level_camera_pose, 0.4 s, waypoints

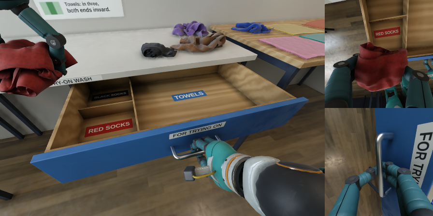R 100 337 177, -16 76 63, -19 -65 74, 0, tips 0 -4 143, 12 3 146, -12 4 146. L -228 109 225, 0 100 0, 100 0 8, 46, tips 0 36 145, 12 -27 147, -12 -27 146. Base. Head -14 43. Camera 1044, 0 68 73, 100 0 0
R525584294484576563481435574000t500500500i500500500m500500500 L443527306500600500600500508046t500500500i500500500m500500500 B500500500 E500500

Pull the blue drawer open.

R526583290484576563481435574000t500517489i500485492m500484492 L443527306500600500600500507045i500500499m500500499
